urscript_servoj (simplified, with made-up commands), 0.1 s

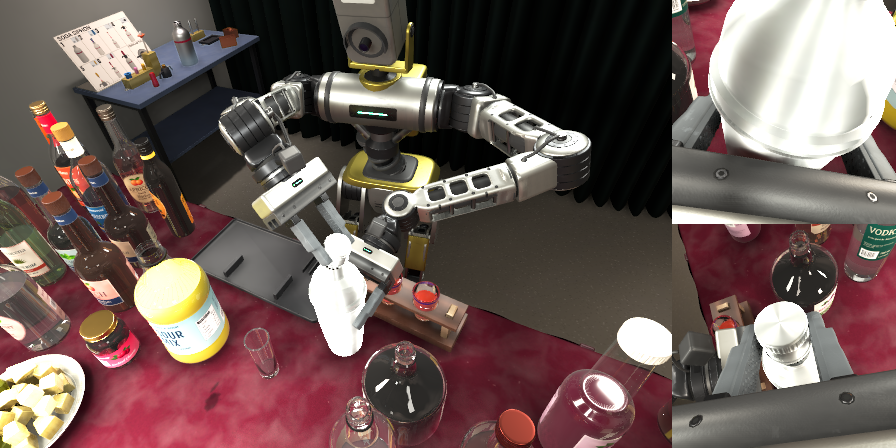R joints 104 -1 -64 40 -81 77 -25, 598 90 267, 25 65 -72, 93 -36 0, 38. L joints 102 39 -108 108 -158 46 88, 603 82 122, 88 -31 -35, -33 -95 0, 85. Torso joints 407. Base. Camera 965 272 694, -66 -31 -68, -35 93 -9
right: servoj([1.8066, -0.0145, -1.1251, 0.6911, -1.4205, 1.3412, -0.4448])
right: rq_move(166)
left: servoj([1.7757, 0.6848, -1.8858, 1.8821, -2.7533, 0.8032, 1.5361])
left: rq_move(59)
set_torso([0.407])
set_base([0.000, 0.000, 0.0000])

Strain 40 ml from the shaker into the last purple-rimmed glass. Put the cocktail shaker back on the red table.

right: servoj([1.8092, -0.0185, -1.1243, 0.6820, -1.4199, 1.3423, -0.4485])
right: rq_move(189)
left: servoj([1.7746, 0.6849, -1.8869, 1.8807, -2.7514, 0.8009, 1.5361])
left: rq_move(82)
set_base([0.000, 0.000, 0.0004])
